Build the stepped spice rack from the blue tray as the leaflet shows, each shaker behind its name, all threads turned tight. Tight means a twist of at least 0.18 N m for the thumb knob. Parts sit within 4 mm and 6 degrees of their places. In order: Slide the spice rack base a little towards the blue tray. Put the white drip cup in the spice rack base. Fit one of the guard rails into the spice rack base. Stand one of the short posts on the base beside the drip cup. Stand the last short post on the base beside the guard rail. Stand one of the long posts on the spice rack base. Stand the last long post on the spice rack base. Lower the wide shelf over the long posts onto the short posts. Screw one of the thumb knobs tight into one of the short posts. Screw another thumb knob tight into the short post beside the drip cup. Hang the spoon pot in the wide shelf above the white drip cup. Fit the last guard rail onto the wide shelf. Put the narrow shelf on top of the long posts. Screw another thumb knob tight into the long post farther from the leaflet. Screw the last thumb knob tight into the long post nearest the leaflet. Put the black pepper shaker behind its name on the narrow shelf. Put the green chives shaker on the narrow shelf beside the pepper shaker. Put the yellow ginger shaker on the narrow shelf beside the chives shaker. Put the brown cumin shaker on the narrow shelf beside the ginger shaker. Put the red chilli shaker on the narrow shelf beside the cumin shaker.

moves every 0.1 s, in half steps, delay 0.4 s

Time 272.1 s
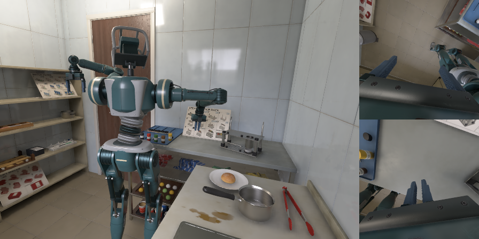C513 R533594595491599514597505526014e562519520 L315522569500600500599501485110e377489606

R404514537505464505500e477500580
R404516535507464505500e471504579
R404516535507466505500
R404514537507466505500
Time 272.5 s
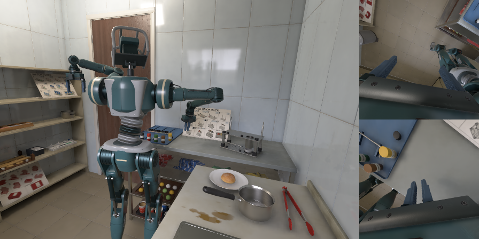C513 R512598604484598514586507551014e559518537 L315523569499600500599501485110e377489606

R404516537507466505500
R406518538509466505500
R408526536509466505500e448518568
R411532534509468505500e443524565
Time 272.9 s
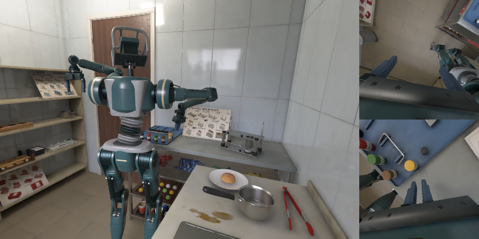C513 R491601611478596514570506572014e552520554 L315523569499600500599501485110e377489606

R417538531510470503500e444530555
R428538527510474503500e447530545
R449530519508482503500
R470518512504490503500
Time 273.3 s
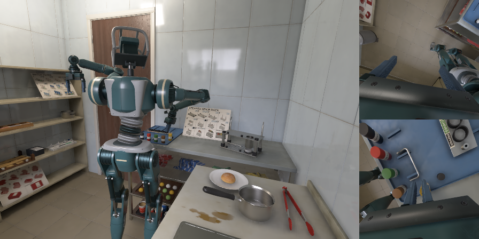C513 R471606619471595513549503587014e540524569 L315523569499600500599501485110e377489606

R487506506
R498502502502498500500
hold
hold
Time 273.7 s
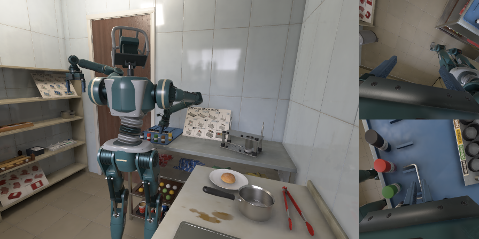C513 R459613624467594513536500593014e532530576 L315523569500600500599500485110e377489606

hold
hold
R500506500
R502514500
R502524498498500500500
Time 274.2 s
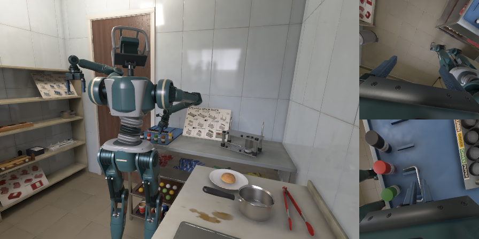C513 R459613624467593514535499594014e531530576 L315523569500600500599500485110e377489606

R502532498
R502534498
R500530498
R500520500
R500512500
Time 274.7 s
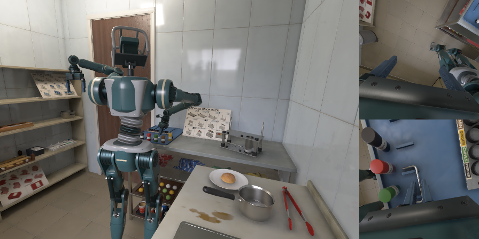C513 R459618624467594513535500594014e531533577 L315523569500600500599500485110e377489606

hold
hold
hold
R500500500500500500486
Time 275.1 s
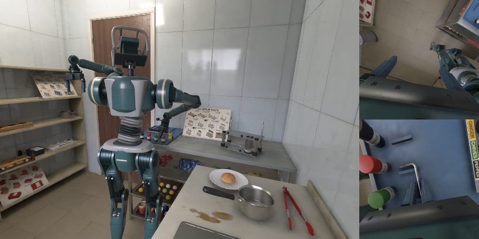C513 R459623624467594513535500594014e530536577 L315523569500600500599500485110e377489606

hold
hold
hold
hold
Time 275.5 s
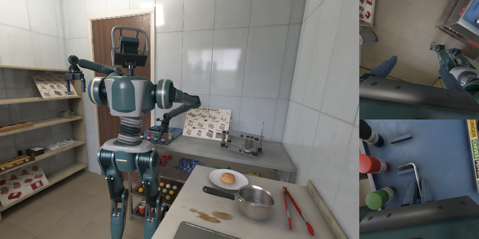C513 R459623624467594513535500594008e529536577 L315523569500600500599500485110e377489606

hold
R500492500
R500480500
R500460500e508474501
R502442498e514462498
R510428497502500498500e523454491
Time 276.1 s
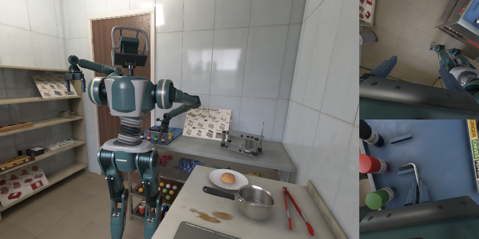C513 R459622624467594513535500594005e530535577 L315523569500600500599500485110e377489606

R521424493504500499500
R547440484511502495500
R572460475517504492500
R589474470521506491500
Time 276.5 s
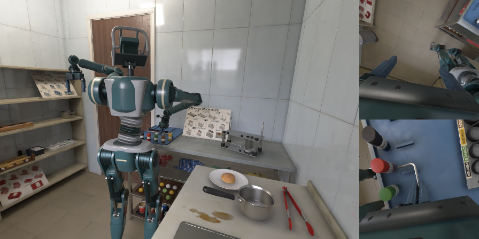C513 R460611623468594514535499594005e533528576 L315523569500600500599500485110e377489606

R595480469524506489500
R595482467522506487500e558486411
R595482469522506487500e553486404
R597482469522504487500
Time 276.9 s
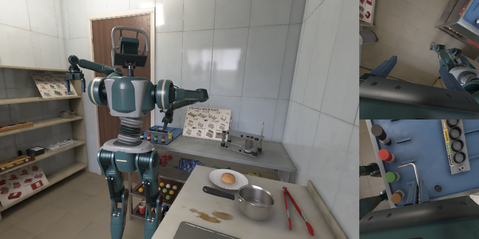C513 R474601618473593526537486592005e545521564 L315523569500600500599500485110e377489606

R597482467524504489500
R597482467524506487500
R598482465522506487500
R597480467522506487500
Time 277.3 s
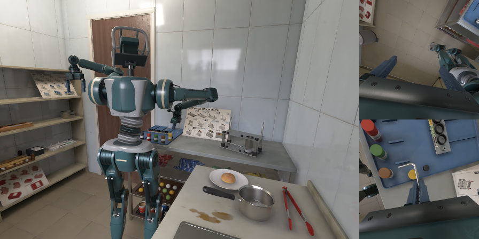C513 R495597611483589542539467586005e557519543 L315523569500600500599500485110e377489606

R597480467522506487500
R597480467524506487500
R598480465524506487500
R598478465522506487500e470504391
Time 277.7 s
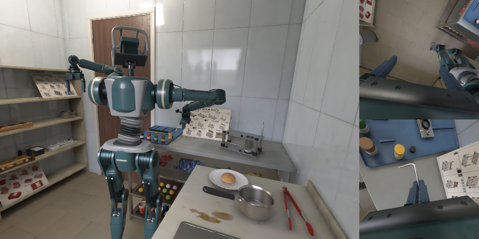C513 R516593604493581558538449577005e562520516 L315523569500600500599500485110e377489606

R598478465522508487500
R597478467522508487500
R598480465522506487500
R600478465522506485500
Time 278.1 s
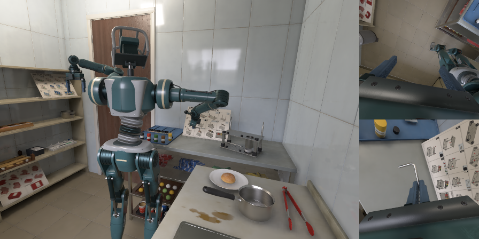C513 R538588596504571571535433565005e557520491 L315523569500600500599500485110e377489606

R598478465522508485500
R598478465522508487500
R598478463522508487500
R598478463522508487500
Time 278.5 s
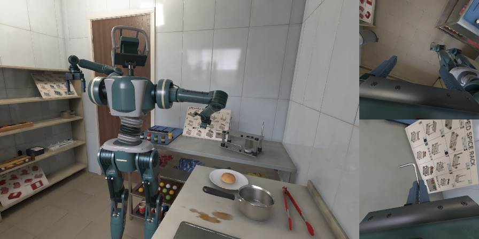C513 R562583588515555582530418549005e550520476 L315523569500600500599500485110e377489606

R596476463522508487500
R596476463522508485500
R596480463522508485500
R589488466520508487500e495538503
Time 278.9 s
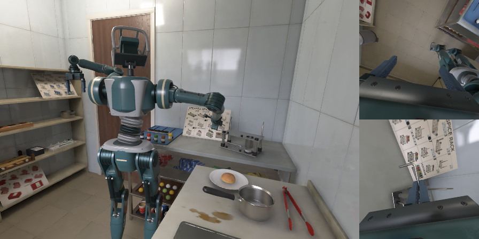C513 R580578580524541588524410535005e544524468 L315523569500600500599500485110e377489606

R579498470518508488500
R553506479511506493500
R528510488506502497500
R510506497
